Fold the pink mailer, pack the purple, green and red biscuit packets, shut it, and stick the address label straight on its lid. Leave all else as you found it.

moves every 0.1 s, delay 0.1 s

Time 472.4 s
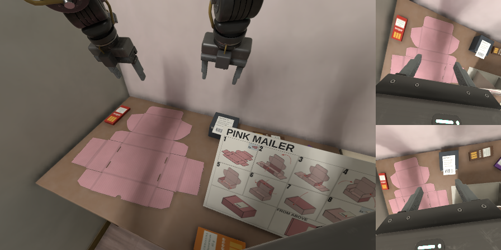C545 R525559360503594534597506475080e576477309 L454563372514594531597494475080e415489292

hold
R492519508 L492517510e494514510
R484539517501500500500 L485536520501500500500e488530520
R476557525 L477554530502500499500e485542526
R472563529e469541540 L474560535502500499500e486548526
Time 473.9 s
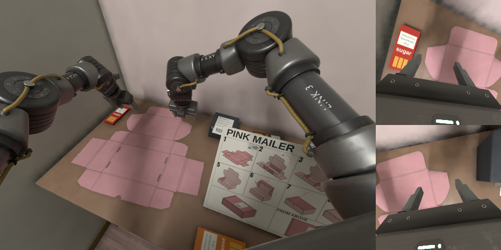C545 R497625387504593537596506474080e543528340 L428625405516591537597494475080e418547315

hold
hold
hold
hold
R500524500e502526505 L499524501
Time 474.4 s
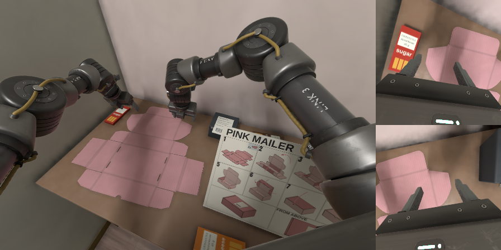C545 R497626388504593537597506474080e543531341 L427626406515591538597494475080e420550316

R500546500e499541506 L499546500
R501550500e497539504 L500550500
R499533502501499500500e498527502 L501533501
R499516499e502520502 L500516500
R499506498e501512501 L501506498
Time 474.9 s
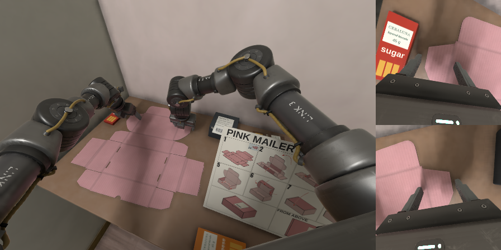C546 R497643388504593538597506475080e542547342 L427643406516591538597494475080e426565315

R498502499e497505500 L503502498
R495501501e496503499 L506501499
R492501502 L507501499
R492500502 L507500498
R494498501499500498500 L506499498501500502500
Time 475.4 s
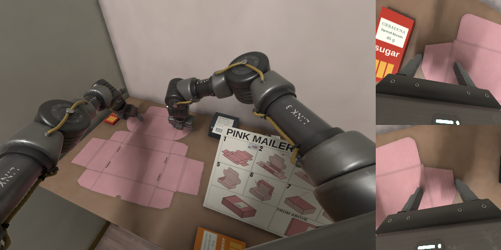C545 R495644388504592538597506475080e541548342 L429644405515591538597494475080e426565315

R496497501499500496500 L505497499501501504500
R495495500498500493500 L505496499502501507500
R495493501498500493500 L506494499502501507500
R494489501501500497500 L507490498502500503500
R493485501504500502500 L508486498501500496500e487490499
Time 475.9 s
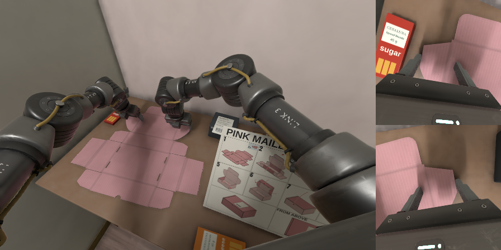C545 R494642389514593535597495474082e532549340 L430642405506591541597505475082e424560316

R492481501506499508500 L509482498500501490500
R491479502507499513500 L511481497499501486500
R489478503508500516500 L513480496499501483500
R487479503509501517481 L515479496499500481481
R486480502509501516500 L514482496499500481500
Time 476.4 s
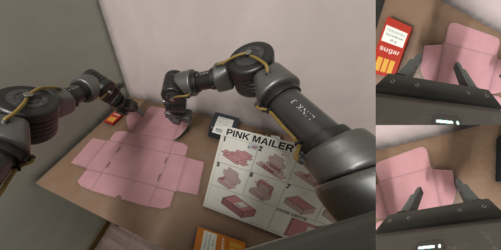C545 R491633390500589545596513475082e541543342 L433633405522588541596488475081e415555315

R487484502509501515462 L512486497500500482462
R487490502508501514500 L512493497500500484500
R488497503508501512471 L512498497500499486473
R487502503507501511500 L513503497500499487500
R486505504507502511490 L514505496500499487490
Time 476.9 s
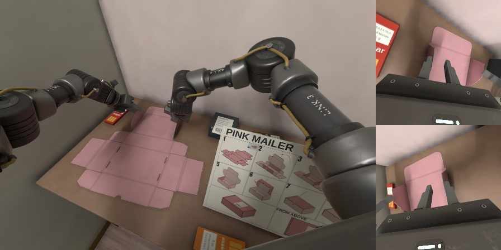C545 R486626391483580558590536477029e551541344 L438626403543579543590464477030e404555312

R486510504505501510500 L515510496499499489500
R486513504503500509500e500513502 L515513496498500491500
R487518504e494513500 L514518496498500494500
R488523504499500502500 L513522497
R488519504500500501500 L510522498
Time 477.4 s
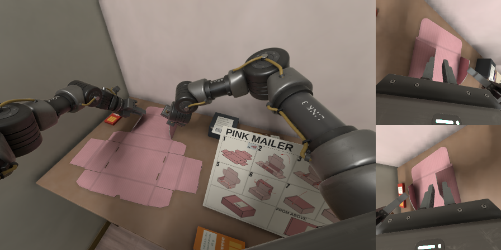C545 R479631393474573563584549478020e552547345 L445631401554573543584450478020e401561310

R491518501 L508519497
R496518500 L505517497
R498522500 L503516500
R499520501 L499514502
R498514502499499500506 L496509502499499500500
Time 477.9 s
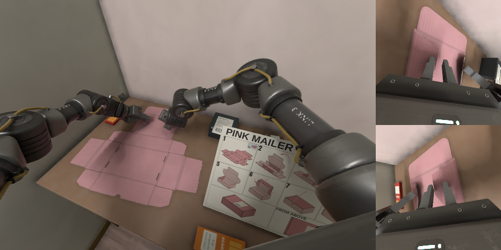C545 R476638394473572564584550479020e548553345 L448639401554572543584450478020e404567311

R496504503 L493502501500498500500
R494501502500498500500 L490502500500497500500
R493501503500497500500 L489502501500497500500
R493501504 L489502501499497500500
R494501504499498500500 L491502501
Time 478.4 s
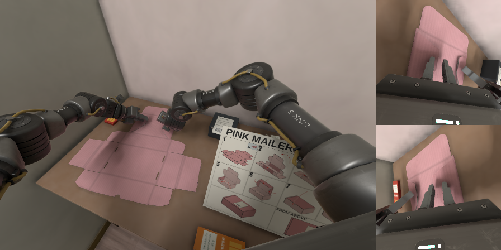C545 R473640394471572563584550481019e546555344 L445640401553572544584450480019e403568310

R496501503 L494502501
L496502500500499501500
hold
L498502500
hold
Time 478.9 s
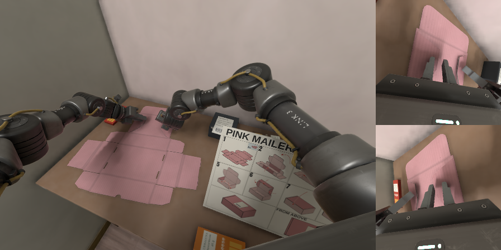C545 R471640395470573562585550482019e545556343 L443640401552572545585450482019e401568309

R500501500
R501488500500500499500 L496489501
R504466499499499498500 L492466501499500502500
R513451489495498495540e511456502 L479450496497501507540
R525451471489497489540e511448499 L460451485494502515540
R534472452484496483540e507458497 L444472471492503521540
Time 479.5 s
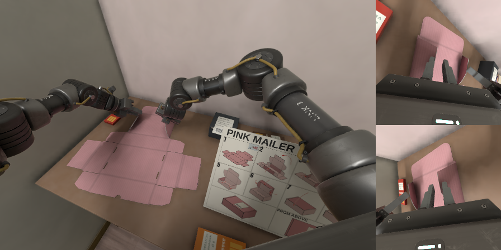C546 R475628392472577558587545482021e548547343 L438627400548577543587455483021e398560308

R534503438481496481540e499478497 L440503456490504524540
R527531436481496481540e487500498 L447531449489504524540
R516544443482496482528e474514497 L460546450490503523528
R508545457486496485500 L475547461492503519500
R503538476491498491500 L489539478495502511500
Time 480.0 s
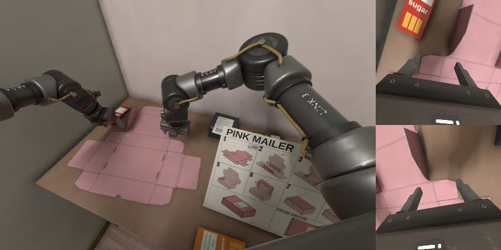C545 R487634365495595532597512480085e546538343 L413634379516595528598489482085e387546303

R501526491 L498526492
R501515498 L501515497499500501500
R498506500 L501506499
R495502500 L504502499
R493500500 L506501498
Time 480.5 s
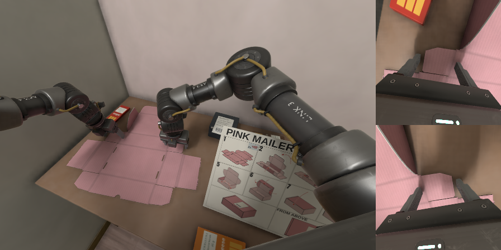C545 R487644361500596526598506481085e539546342 L412644375510596524598494481085e388551304

R492500501 L508500498
R494499502500499499500 L507499499500500501500
R497498501499500496500 L505498500501500504500
R497496501499500494500 L505496500501500506500
R496494500499500492500 L505495499501501508500
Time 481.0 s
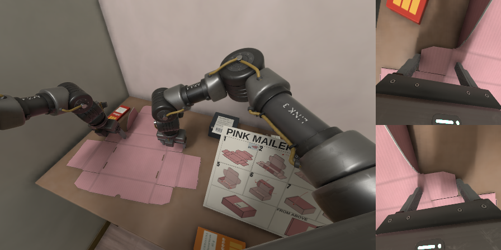C545 R485644361504597525598501481086e536546341 L414643375506597525598499482086e389550304

R495490500 L506491499501501505500
R493486500500500500500 L507487499500500500500
R492482501501500507500 L509482499499500493500
R491479502502500512500 L511479498498501488500
R489478502503500516500 L513477498497501484500
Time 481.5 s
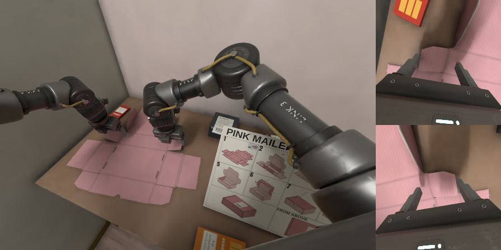C545 R484637361506597525598499481086e531542339 L415637374504597526598501482087e390546305

R486478502504500518500 L515477498496500482500
R485478503504500519482 L515480498496500482481
R485481503503500517500e530492505 L514483498497501483500
R486486503502500516464 L513488498497501484462
R485493503502499514500 L514494498497500485500
